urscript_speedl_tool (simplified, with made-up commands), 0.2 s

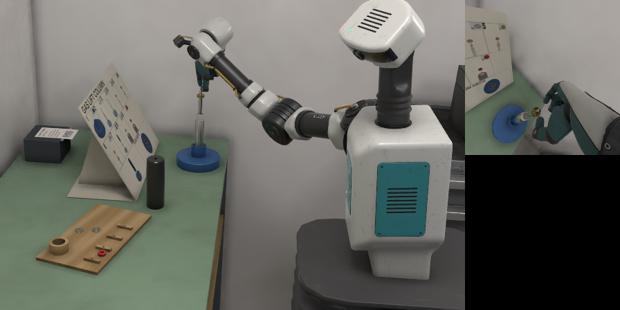R -57 650 1929, 0 100 0, -22 0 98, 18, tips 17 24 107, 17 70 108, 6 43 74, -10 40 65, -21 39 57. Base. Camera 1692, 2 41 91, 100 -5 0

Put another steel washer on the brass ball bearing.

speedl(in_tool([0.083, -0.086, -0.052, 0.00, -0.04, 0.05]), a=5)
rq_move(207)
set_thumb([0.000, 0.000, 0.000])
set_index([0.000, 0.000, 0.000])
set_middle([0.000, 0.000, 0.000])
set_ring([0.000, 0.000, 0.000])
set_little([0.000, 0.000, 0.005])
set_base([0.000, 0.000, 0.00])
